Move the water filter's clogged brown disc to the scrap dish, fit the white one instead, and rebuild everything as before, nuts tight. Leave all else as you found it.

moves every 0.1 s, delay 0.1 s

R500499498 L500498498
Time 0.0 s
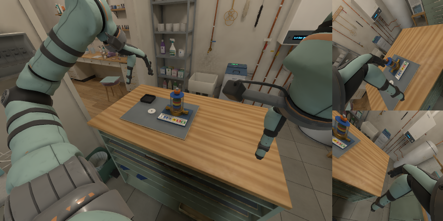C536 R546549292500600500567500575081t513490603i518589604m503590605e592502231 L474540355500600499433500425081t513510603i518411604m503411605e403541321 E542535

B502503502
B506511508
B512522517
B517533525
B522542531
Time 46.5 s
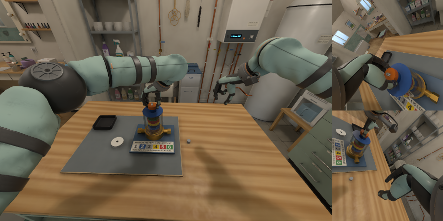C536 R550561353500600500444500583017t512519604i513559605m505537562e610540281 L483573361500600500590500456031t513483605i518438606m503440606e448524301 E501528

L499499499500527500500t500503500i500499500m500498500
L499499498499541500500t500503500i500498500m500498500
L499498498499551500500t500505500i500494499m501494499
L499498498500554499500
L498498498500554499500i500497500m501497500
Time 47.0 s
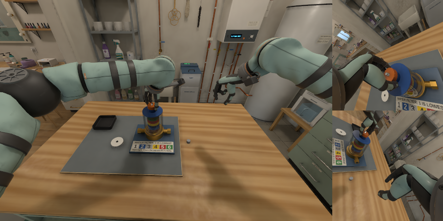C536 R550561353499600500444499583017t512519604i513559605m505537562e610540281 L483573361499600499548500412039t513486604i518434606m503435606e430528302 E501528

L498499499500554500500
L499499499500554500500i500501500
L499499499499554499500
L498499499499555499500
L498500500499555499500
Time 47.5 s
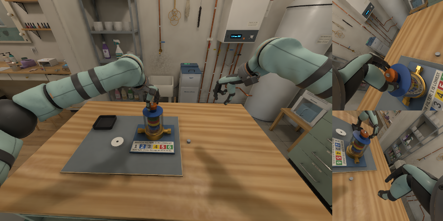C536 R551561353500600500444500583017t512519604i513559605m505537562e610540281 L483573361499600500449499414045t513489604i518432605m504432605e412544300 E501528

L499500500499554500500
L500499499500554500500
L501499498500552500500
L501499498500545500500
L500498499501539500500
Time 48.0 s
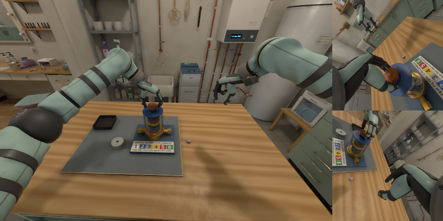C536 R551561353500600500444500583017t512519604i513559605m505537562e610540281 L483573361500600499400500499045t513489604i518432605m504432605e424550304 E501528

L499498498501529501500
L499499496500514501500
hold
L498498497
hold
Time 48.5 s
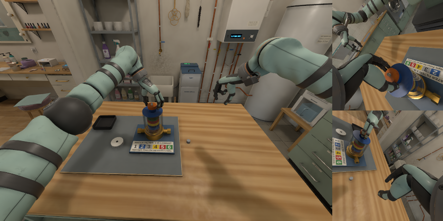C536 R550561353500600500444499583017t512519604i513559605m505537562e610540281 L483573361501600500409501541045t513489604i518432605m504432605e442544306 E501528

hold
Lt500495500i500505500m500505500
hold
Lt500495500i500505500m500505500
Lt500496500i500505500m500505500
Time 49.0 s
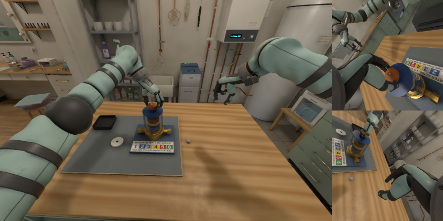C536 R550561353500600500444500583017t512519604i513559605m505537562e610540281 L483573361500600500409500541038t513486605i518436605m504436605e442544305 E501528

Lt500499500i499500500m500501500
Lt501487498i499507499m500503499
Lt503472491i499517495m500508497
Lt505460482i499527490m500513495
L500499497500491500500t505460481i499527489m500512495e486511500
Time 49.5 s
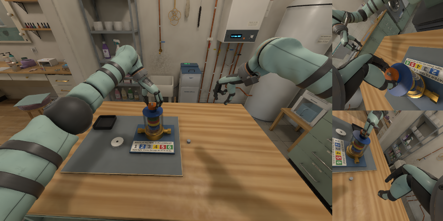C536 R551561353500600500444500583017t512519604i513559605m505536562e610540280 L483573361500600500409500540029t512481604i517439605m504441605e442544305 E501528

L500498497501476500500i500529489m500514495
L500498497501466500500t503464484i504526491m501511496e456525497
L500498497500459499500t501470489i503521494m501508498
L500498496500450499500t502477493i497515496m501505499
L500498497501444499500t503484497i497510498m501503500
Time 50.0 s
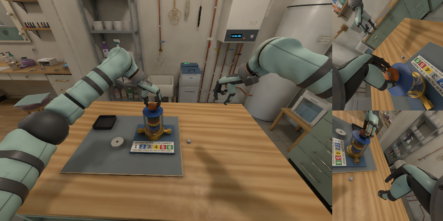C536 R551561353500600500444500583017t512519604i513559605m505536562e610540280 L483573361499600500401499484028t510481604i519440605m503442605e424553304 E501528

L501498497501442499500t505490498i499507499m501502500
L501499498500441499500t505492499i499506499m500502500
L501499498500441499500t506494499i499505499m500502499
L502498498500442500500t506495499i499504499m500501499
L502499498500442500500t505496499
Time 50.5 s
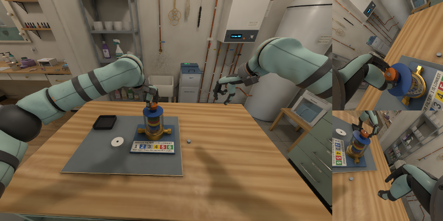C536 R551561353500600500444500583017t512519604i513559605m505537562e610540281 L483573361500600499470500404030t511482604i518439606m503440605e413546300 E501528

L501499499500441500500t505493499i500507499m501503500
L502498499500441501500t505485497i500512497m501506499
L501498499500441502500t505474492i499519494m501509497
L501499500500441502500t506467487i499524492m500512496
L501497500501453501500t505469489i499522493m500510497
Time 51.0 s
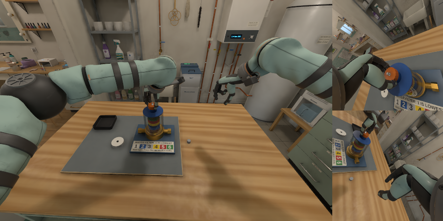C535 R551561353500600500444500583017t512519604i513559605m505537562e610540281 L483573361501600499573499431029t512481604i518440605m504441605e434530303 E501528

L501497499501476501500t506471489i499521493
Lt506475492i499518495m501509497
Lt506481495i499515497m501507498
Lt505487497i500511498m501505499
Lt502493499i500506499m500503499
